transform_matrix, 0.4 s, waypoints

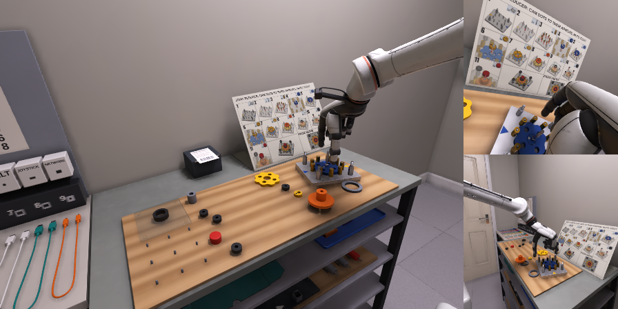R 558 -280 915, 6 6 -100, 73 -69 0, 73, tips 21 2 177, 21 129 178, 9 62 105, -14 57 94, -30 55 84. Base. Camera 187 414 1257, 71 -56 -42, -65 -76 -8
matrix: 0.686 0.726 0.056 0.558 0.723 -0.688 0.059 -0.280 0.081 0.000 -0.997 0.915; gripper: 0.073; thumb: 0.021 0.002 0.177; index: 0.021 0.129 0.178; middle: 0.009 0.062 0.105; ring: -0.014 0.057 0.094; little: -0.030 0.055 0.084
base: 0.000 0.000 0.000

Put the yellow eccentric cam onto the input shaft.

matrix: 0.860 0.510 0.031 0.557 0.510 -0.860 0.013 -0.204 0.034 0.005 -0.999 0.911; gripper: 0.050; thumb: 0.021 0.017 0.177; index: 0.021 0.110 0.172; ring: -0.014 0.057 0.093; little: -0.030 0.055 0.085
